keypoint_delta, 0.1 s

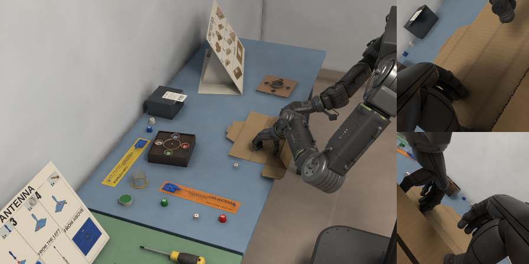R 307 1077 1489, -47 88 0, -88 -47 -1, 38, tips 13 15 104, 17 65 105, 3 66 105, -10 66 102, -23 68 92. L 222 1127 1405, -1 100 1, 75 1 -67, 47, tips 11 -9 103, 17 -68 105, 4 -69 105, -10 -70 102, -23 -72 92. Base. Camera 1920, -1 60 80, 100 3 0

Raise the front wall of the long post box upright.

R483512507494497501505503501t499506499i500500500m500500500r500501500l500500500 L501511498495501505501500498t501499501i500499500m500499500r500500500l500500500 B500500500
